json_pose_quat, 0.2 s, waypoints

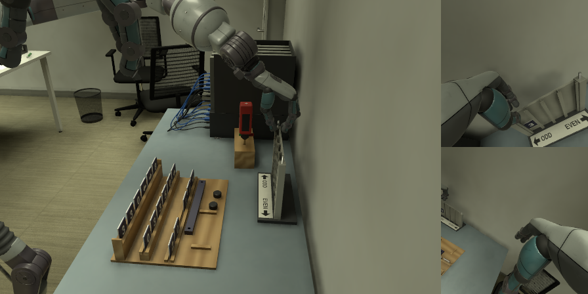R 605 -339 1340, 0 0 -100, 100 0 0, 119, tips 21 -14 152, 30 130 154, 6 130 155. L 904 247 994, 5 -1 -100, -100 -2 -5, 12, tips 20 -41 153, 29 -74 155, 6 -74 154. Base. Camera 808 -720 1433, -7 88 -47, 100 8 0
{"right": {"position": [0.605, -0.339, 1.340], "rotation": [0.001, 0.707, 0.707, -0.001], "gripper": 0.119, "thumb": [0.021, -0.014, 0.152], "index": [0.030, 0.130, 0.154], "middle": [0.006, 0.130, 0.155]}, "left": {"position": [0.904, 0.247, 0.994], "rotation": [0.015, -0.714, 0.700, -0.022], "gripper": 0.012, "thumb": [0.020, -0.041, 0.153], "index": [0.029, -0.074, 0.155], "middle": [0.006, -0.074, 0.154]}, "base": [0.000, 0.000, 0.000]}

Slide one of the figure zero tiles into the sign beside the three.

{"left": {"gripper": 0.013, "thumb": [0.021, -0.041, 0.153], "index": [0.029, -0.075, 0.155], "middle": [0.006, -0.075, 0.155]}}
